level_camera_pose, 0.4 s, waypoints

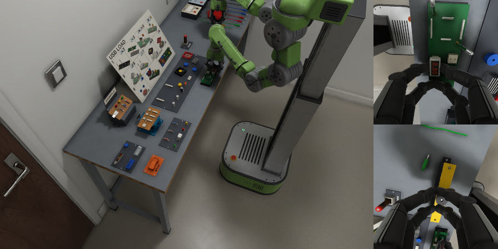R 173 1011 1465, 0 100 0, 99 0 -16, 0, tips 18 -7 146, 18 6 146, -18 5 146, -18 -8 146. L 151 1108 1180, 4 99 11, -93 0 37, 10, tips 18 11 144, 18 -15 145, -18 -6 146, -18 2 144. Base. Camera 1997, 0 81 58, 100 1 0
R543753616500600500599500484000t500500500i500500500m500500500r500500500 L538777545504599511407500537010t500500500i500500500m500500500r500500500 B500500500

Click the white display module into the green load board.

Rt500502499i500497499m500497498r500504498 L538779545505599509407501537000t500465476i500551457m500550450r500452451
